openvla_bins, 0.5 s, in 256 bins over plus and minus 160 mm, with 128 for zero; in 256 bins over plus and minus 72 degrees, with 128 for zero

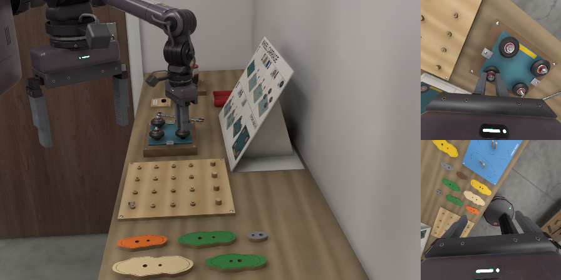R -181 -19 712, 2 92 39, -77 26 -59, 110. L -79 -44 1389, 2 92 39, -49 -33 81, 19. Base. Camera 571, -2 -92 -39

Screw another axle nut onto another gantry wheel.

128 128 128 128 128 128 255 128 128 128 128 127 128 22 128 128 128
